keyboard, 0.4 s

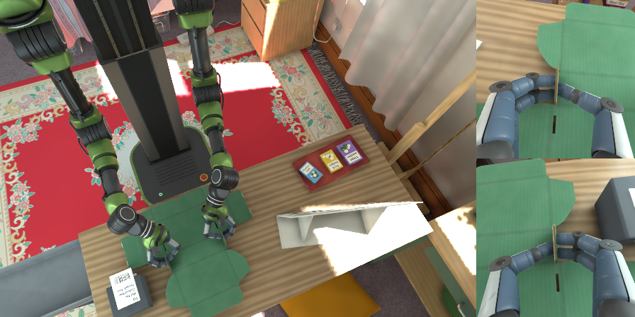R -229 1262 187, 27 75 -61, -91 0 -41, 0, tips 0 -7 128, 12 7 130, -12 7 130. L -36 1260 272, 27 74 -62, -92 -1 -40, 0, tips 0 8 128, 12 -7 130, -12 -7 130. Base. Camera 2198, 1 91 42, 100 -1 0

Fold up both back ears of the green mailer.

R> a1 f2 s2 L> a1 f1 s2 B -13 10 0.0
